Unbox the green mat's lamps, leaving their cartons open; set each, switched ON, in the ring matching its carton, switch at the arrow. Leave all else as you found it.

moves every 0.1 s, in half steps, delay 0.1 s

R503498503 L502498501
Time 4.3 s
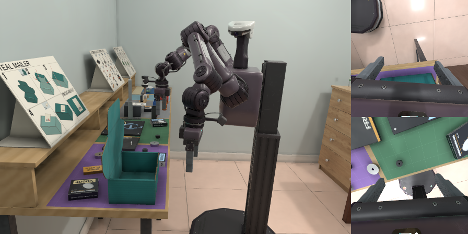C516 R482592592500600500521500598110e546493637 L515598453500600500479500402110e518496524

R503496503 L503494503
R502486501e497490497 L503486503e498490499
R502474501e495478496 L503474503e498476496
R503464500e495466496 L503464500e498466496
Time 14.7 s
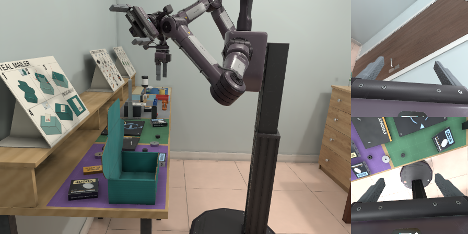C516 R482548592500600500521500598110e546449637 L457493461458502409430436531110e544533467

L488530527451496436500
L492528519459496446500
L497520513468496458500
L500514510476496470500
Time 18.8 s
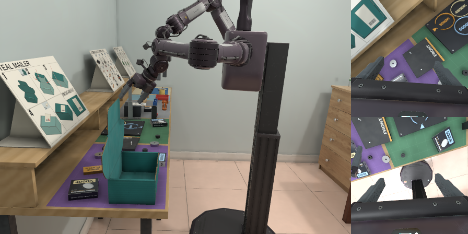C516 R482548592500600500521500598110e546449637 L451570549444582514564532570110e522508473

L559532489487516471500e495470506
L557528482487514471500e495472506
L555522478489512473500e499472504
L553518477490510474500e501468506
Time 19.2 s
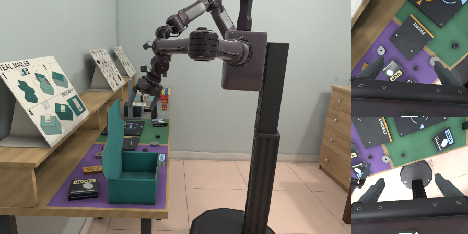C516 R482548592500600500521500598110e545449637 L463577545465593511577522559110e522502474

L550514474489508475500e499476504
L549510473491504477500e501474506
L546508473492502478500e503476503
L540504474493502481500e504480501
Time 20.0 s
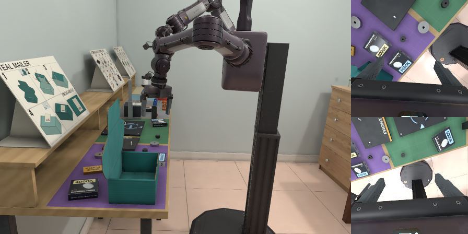C516 R482548592500600500521500598110e546449637 L481581533494600501584504554110e525493474

L520498488498498490500e502492501
L516498490498500493500e500490503
L509498495498500496500e500492500
L508498499
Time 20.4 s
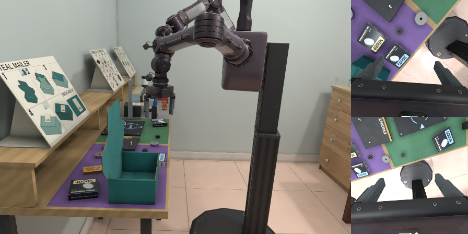C516 R482548592500600500521500598110e546449637 L484581531500600500584500554110e525491474

hold
hold
hold
B500498501
B502490506
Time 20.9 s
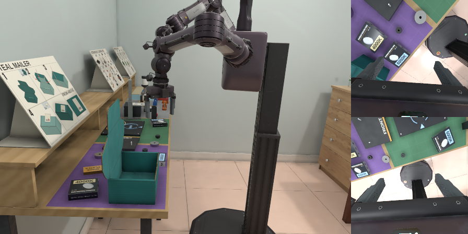C516 R482548592500600500521500598110e546449638 L484580531500600500584500554110e526491474

B506478513
B510465520
B512455525
B514447530
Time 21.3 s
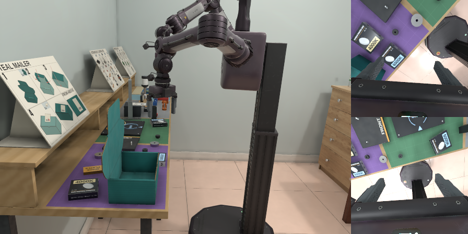C516 R481548600500600500515500599110e542449650 L487580539500600500581500559110e531491485

B516443533
B516442534
B516444533
B514449530
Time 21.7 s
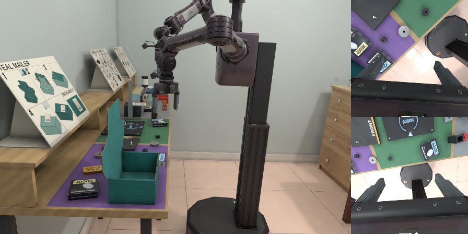C516 R478548616500600500505500600110e534449670 L490580556500600500574500567110e540491506

B512457525
B509467519
B506478513
B502490506
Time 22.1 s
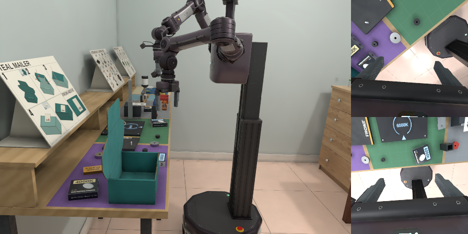C516 R476548625500600500499500600110e527449682 L491580566500600500570500572110e544491518

hold
hold
hold
hold
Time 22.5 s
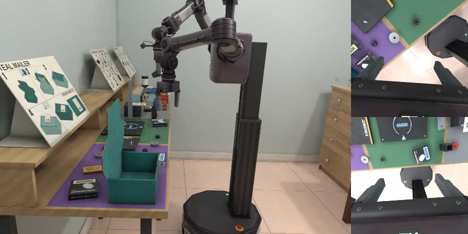C516 R476548623500600501499499600110e528449682 L492581564500600500570500572110e545492518

hold
hold
hold
hold
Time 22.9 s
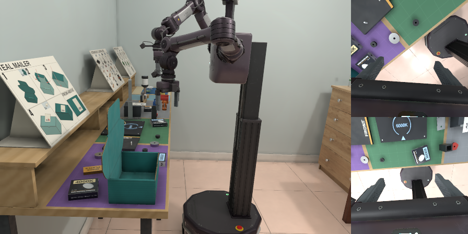C516 R476548625500600500499500600110e527449683 L491580566500600500570500572110e544491519

hold
R503508505500506500500
R501522511500514500500
R502540517500526500500
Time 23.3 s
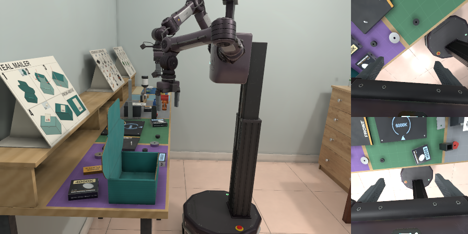C516 R476551625500600500504500600110e526450683 L491580565500600500570500572110e544491519

R502556523500538500500 L501498506500500500492
R504572524500548500500 L498492512504504501500
R502582525499554502500 L495486525509510502500
R504586527499554502500e439554520 L489476545517520501500
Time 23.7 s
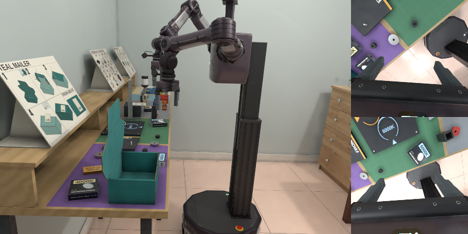C516 R476567629500600500538500592110e517456685 L490579568499600503572498569110e545491519

R504586529500556500500e438560521 L480466564526528503500
R503588531500556500500 L472458581533534507500e490504502
R503586528499556502500 L470452589536538509500e486504504
R504586527500556500500e449574520 L470450592537538512500e482508506
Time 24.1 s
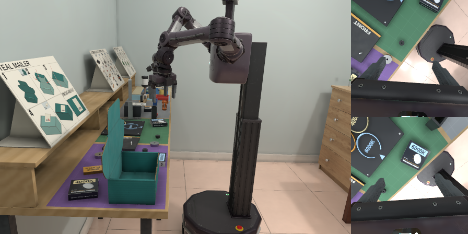C516 R476586635500600500574500567110e505469690 L484570584499596527588488547102e543491520

R504582527502554501500e451582524 L472448594537538515500e478512505
R502576525502548501500e458580525 L469448594538536516500e479508506
R502564523499542502500e469568521 L469448591539534519500e480502509
R503544515499530502500e483546512 L474452582535530521500
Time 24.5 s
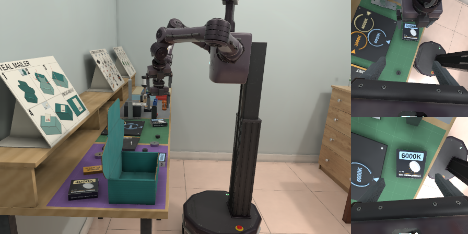C516 R476604640500600500594500535110e496486696 L477559604499585553598490517102e538492521

R504526511500518500500 L480458572529526519500
R503510505 L488468549523518514500
L493480530514510509500
L496490515506504505500
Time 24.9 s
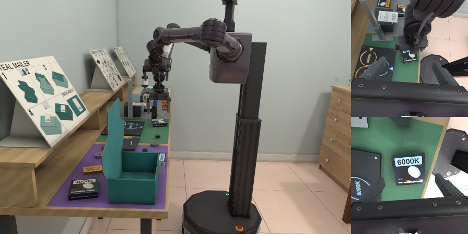C516 R476607642500600500596499527110e495489696 L473552616499575566600500501102e536493522

hold
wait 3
R503498503 L503500503
R505498504
hold
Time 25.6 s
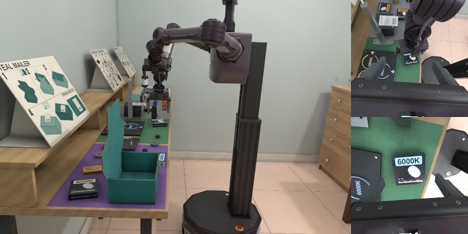C516 R477607642500600500596500528110e495489697 L473552616499574567600500501102e535493522

hold
R500498503
hold
R502502501500500500496
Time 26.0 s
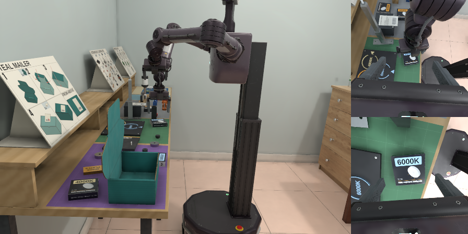C516 R476607642500600500596500528110e495489697 L473552616499574567600500501102e535493522

R503512503e494518501
R503524503499500502496e491534505
R503538503e490542500 L502500504
R503546503500500500496e492542488
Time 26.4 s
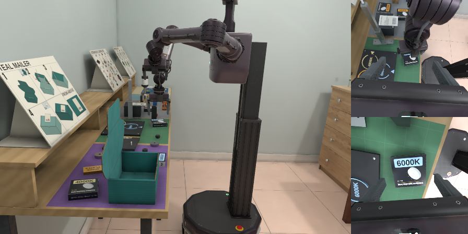C516 R477612642500600500596500528106e494494697 L473552616499574567600500501102e535493522

R502544501
R503538500
R504532501
R503526503e496532502
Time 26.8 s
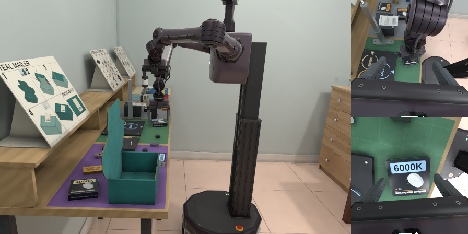C516 R477622642500600500596500528102e493501695 L473552616499574567600500501102e535493522

R500516503e496530507
R502508504e499522502
R502502501e499512502
Re500504497
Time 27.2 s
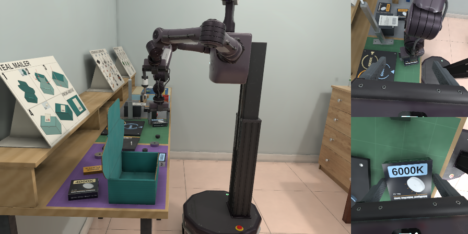C516 R477624642500600500596500528102e492506696 L473552616499574567600500501102e535493522

hold
R503498503500500500496
hold
R503498503500500500496
hold
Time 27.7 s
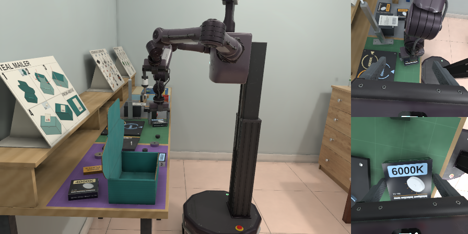C516 R477624642500600500596500528102e492505696 L473552616499574567600500501102e535493522

R502500501 L503498503
R502500501500500500496
hold
R502498501499500502496
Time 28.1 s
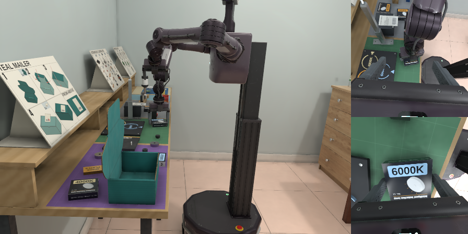C516 R477624642501600500596499528098e492505696 L473552616499574567600500501102e535493522

hold
R502498504500500500496
hold
R502498501500500500496
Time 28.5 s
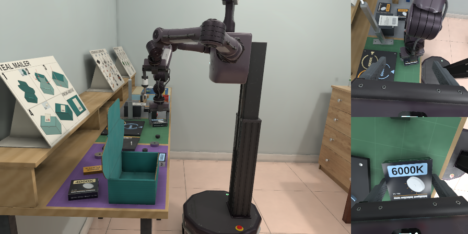C516 R477624642500600500596500528094e492505696 L473552616499574567600500501102e535493522

hold
R502498501500500500496
hold
R503500503500500500496
hold
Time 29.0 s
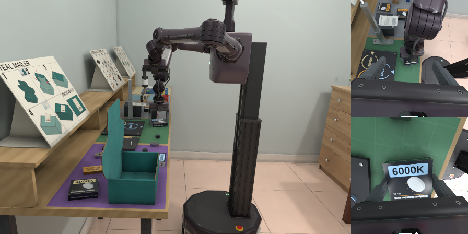C516 R477624642500600500596500528090e492505696 L473552616499574567600500501102e535493522

hold
R503498503500500500505
hold
hold
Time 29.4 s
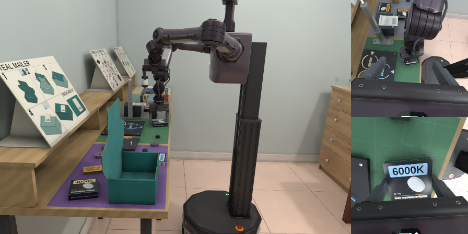C516 R477624642500600500596500528088e492505696 L473552616499574567600500501102e535493522

R502498501500500500505
hold
R502500501
hold
R502494504
R502486504
R502470501
